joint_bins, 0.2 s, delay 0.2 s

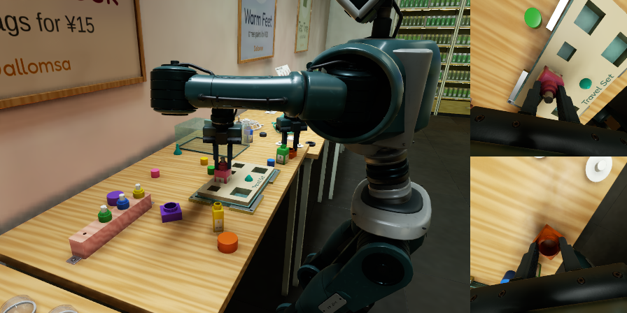R joints 82 75 -103 133 -106 76 -74, 308 -277 885, 0 1 -100, -72 -70 -1, 35. L joints 92 30 -102 110 -92 79 -165, 398 80 928, 0 0 -100, -91 -42 0, 27. Torso joints 412. Base. Camera -37 808 1283, 44 -82 -36, -88 -48 1

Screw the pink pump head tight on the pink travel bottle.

139 130 139 134 144 143 124 71 130 128 130 129 131 130 131 98 128 128 128 128
